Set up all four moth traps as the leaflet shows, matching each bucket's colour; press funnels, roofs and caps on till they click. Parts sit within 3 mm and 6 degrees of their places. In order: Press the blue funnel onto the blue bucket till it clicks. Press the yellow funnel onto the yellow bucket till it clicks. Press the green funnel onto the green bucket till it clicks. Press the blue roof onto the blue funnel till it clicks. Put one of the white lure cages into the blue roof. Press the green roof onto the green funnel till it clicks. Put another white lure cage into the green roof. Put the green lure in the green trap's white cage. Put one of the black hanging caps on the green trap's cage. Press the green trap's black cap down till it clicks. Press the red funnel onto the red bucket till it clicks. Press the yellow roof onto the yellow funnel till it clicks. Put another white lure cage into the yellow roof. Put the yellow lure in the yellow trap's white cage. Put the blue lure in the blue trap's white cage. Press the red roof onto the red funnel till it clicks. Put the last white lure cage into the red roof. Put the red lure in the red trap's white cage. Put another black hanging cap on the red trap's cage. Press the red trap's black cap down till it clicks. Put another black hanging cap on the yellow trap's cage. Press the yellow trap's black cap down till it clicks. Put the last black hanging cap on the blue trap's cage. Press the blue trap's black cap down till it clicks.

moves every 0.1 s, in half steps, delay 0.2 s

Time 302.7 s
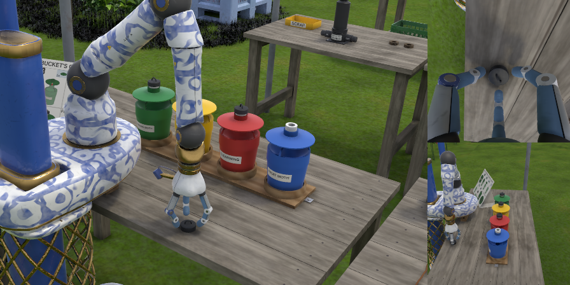C526 R490709560499600500580500561054t500465647i530517646m470517647e477566574

R500508500t500505500i496498500m504498500
Rt500504500i496498500m504498500
Rt500503500
Rt500503499i497498499m503498499
Rt500507498i492495497m509495497
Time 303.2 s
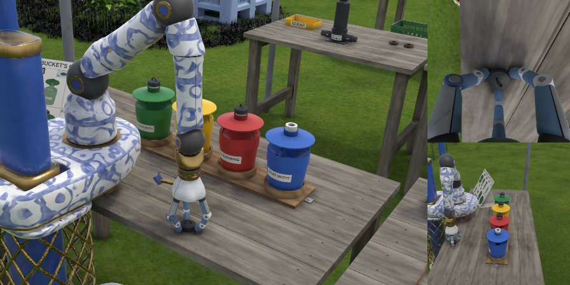C526 R491712560500600500580500561042t500472647i525515646m475514646e479570571

R500500500t500512495i486492494m515491493
R501492501t500513495i485491494m516491493
R503480503
R510460507t500511496i486492494
R521444516
R541434530500498500500
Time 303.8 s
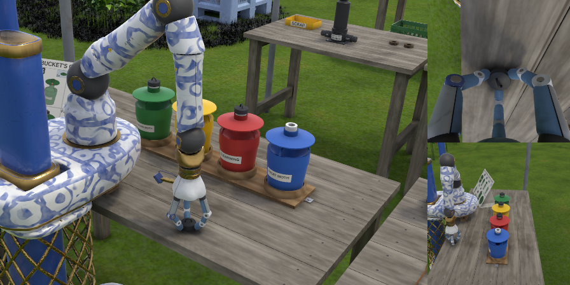C526 R491711561500600500580500561037t500474646i523513646m477513646e478568572

R558432542
R569432550500498500500
R570434552
R570434552500498500500
R572434553e482488559
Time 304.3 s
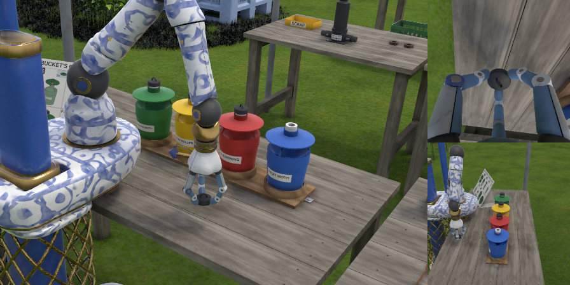C526 R502694569500600500579500562037t500474646i523513645m477513646e473559592

R572434553500498500500
R572434550500498500500
R572434550499498499500
R572434553499498499500
R570436552500498500500
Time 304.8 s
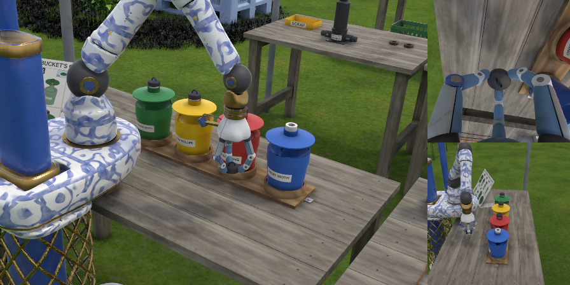C526 R520676583500600500578500563037t500474646i523513645m477513646e468556605

R572436550
R574438553501498499500
R573440554
R574444556500498500500
R576452554500498500500
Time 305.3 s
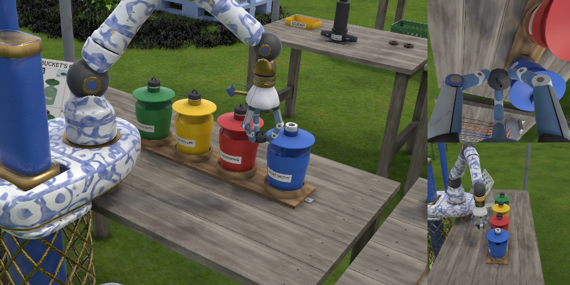C526 R539659597500600500577500564037t500474646i523513645m477513646e469558612

R570468549
R558484542501498499500m514490494
R541496530
R527504519
hold
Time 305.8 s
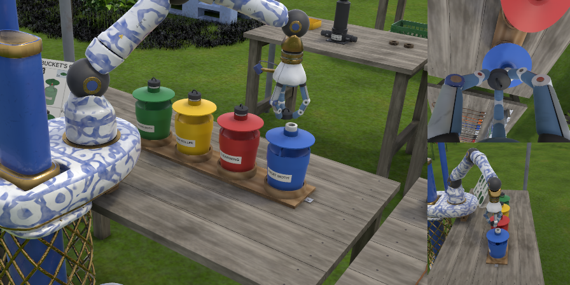C526 R557648610499600499576501565037t500474646i523513645m477513646e479567616

R504502501
R500500500
hold
hold
hold
hold
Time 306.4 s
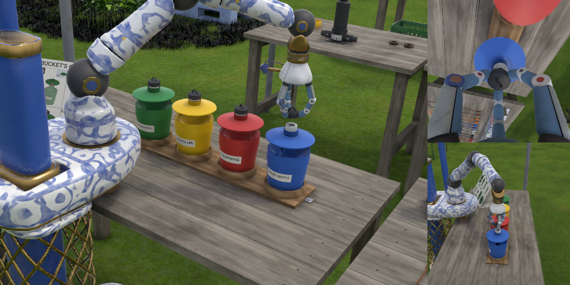C526 R561649613500600500575500566037t500474646i523513645m477513646e481569616

R504510501
R507520501
R504526501
R501524501m515492493
R500520500
R500518500
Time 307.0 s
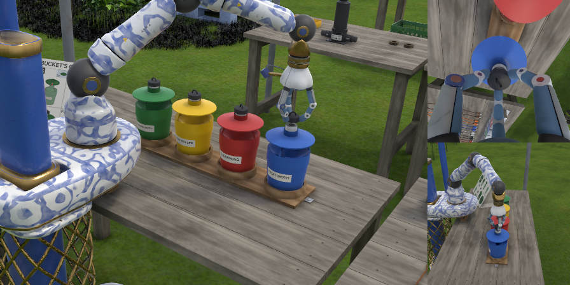C526 R561653613500600500575500566037t500474646i523513645m477513646e482571616

R500514500
R500512500t500509497i490494496m512494495
R501510499t500503499i497498499m504498499
R501508499t500499500i500501500m499500500
Rt500499500i501501500m499500500
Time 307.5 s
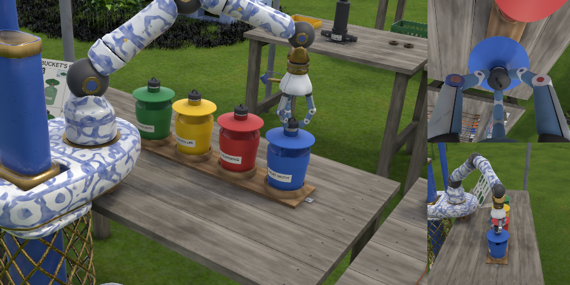C526 R562657613500600500575500566037t500474646i523513646m477513646e483572617

Rt500498500i501501500m499501500
Rt500498500i502501500m498501500
hold
R500496500
R499472501t500498500m499501500
R499448501
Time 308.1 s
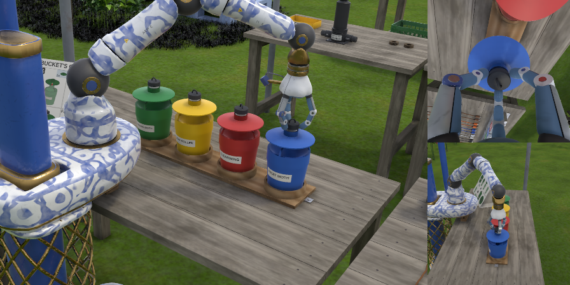C526 R562658613500600500575500566044t500470646i526515646m473515646e484573617

R499458501i501500500
R500484500t500499500
hold
Rt500502500i499499500m502499500
Rt500508500i494496500m507496500
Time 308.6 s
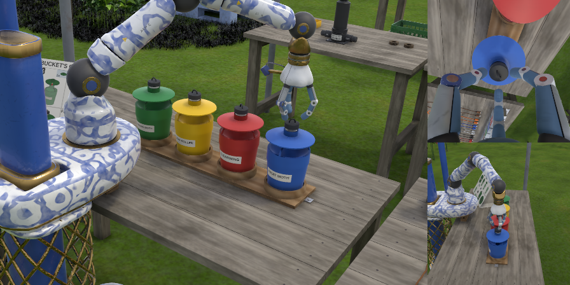C526 R562651613500600500575500566047t500468646i527516646m473515646e482571616

Rt500511500i491495500m510494500
Rt500511500i491495500m509495500
Rt500502499i498499499m503499499
Rt500505498i493496498m507496497
Rt500502500i497499500m502499500
